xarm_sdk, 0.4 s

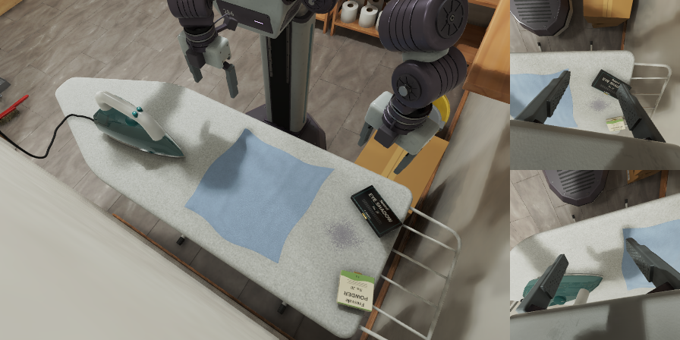R 370 72 1011, 0 0 -100, 0 100 0, 104. L 364 502 1004, -2 -3 -100, 28 96 -3, 82. Camera 755 497 1567, -35 -32 -88, -53 84 -9
right.set_servo_cartesian([369.9, 71.7, 1010.8, -179.9, 0.0, -180.0])
right.set_gripper_position(850)
left.set_servo_cartesian([364.2, 502.3, 1004.3, -178.2, -0.6, 164.0])
left.set_gripper_position(670)

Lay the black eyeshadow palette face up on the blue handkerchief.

right.set_servo_cartesian([370.6, 72.0, 1010.4, -179.9, 0.0, -179.9])
left.set_servo_cartesian([389.0, 529.6, 979.5, -174.6, 2.1, 128.6])
